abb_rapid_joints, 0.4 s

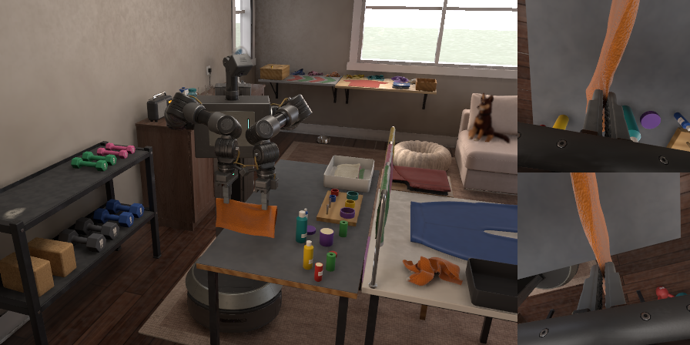R joints 112 -8 -117 65 -72 32 94, 587 -3 176, 1 0 -100, 93 -36 1, 6. L joints 112 5 -123 62 -73 33 35, 642 142 175, 0 1 -100, -94 35 0, 5. Torso joints 653. Base. Camera 2166 81 906, -93 2 -36, 2 100 1
T_ROB_R: MoveAbsJ [112.4,-7.6,-116.6,65.4,-71.9,31.9,93.8], vmax, fine, tool0;
T_ROB_R: g_MoveTo 6.0;
T_ROB_L: MoveAbsJ [111.7,4.7,-122.8,62.1,-72.8,32.9,35.4], vmax, fine, tool0;
T_ROB_L: g_MoveTo 5.2;
Set_torso [653.4];
Set_base [0.0,0.0,0.0];

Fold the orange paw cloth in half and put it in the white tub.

T_ROB_R: MoveAbsJ [117.5,-4.1,-114.6,77.5,-69.8,32.2,102.4], vmax, fine, tool0;
T_ROB_R: g_MoveTo 7.4;
T_ROB_L: MoveAbsJ [117.1,8.3,-121.5,75.0,-71.0,32.5,43.9], vmax, fine, tool0;
T_ROB_L: g_MoveTo 4.1;
